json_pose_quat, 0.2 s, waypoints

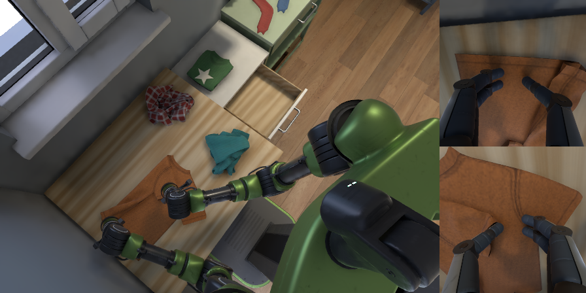R 384 102 788, -10 0 -100, -98 18 10, 30, tips 0 -24 145, 12 23 147, -12 23 147. L 469 336 788, -11 11 -99, 98 -13 -12, 30, tips 0 24 146, 12 -23 147, -12 -23 147. Base. Camera 210 106 1918, 15 -24 -96, -79 -61 3
{"right": {"position": [0.384, 0.102, 0.788], "rotation": [0.039, 0.638, -0.769, -0.030], "gripper": 0.030, "thumb": [0.000, -0.024, 0.145], "index": [0.012, 0.023, 0.147], "middle": [-0.012, 0.023, 0.147]}, "left": {"position": [0.469, 0.336, 0.788], "rotation": [0.079, -0.753, -0.653, 0.004], "gripper": 0.030, "thumb": [0.000, 0.024, 0.146], "index": [0.012, -0.023, 0.147], "middle": [-0.012, -0.023, 0.147]}, "base": [0.000, 0.000, 0.000]}

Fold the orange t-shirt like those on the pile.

{"right": {"position": [0.382, 0.102, 0.797], "index": [0.012, 0.024, 0.146], "middle": [-0.012, 0.024, 0.146]}, "left": {"position": [0.466, 0.334, 0.798], "gripper": 0.031, "thumb": [0.000, 0.026, 0.146], "index": [0.012, -0.022, 0.147], "middle": [-0.012, -0.024, 0.146]}, "base": [-0.001, 0.000, 0.000]}
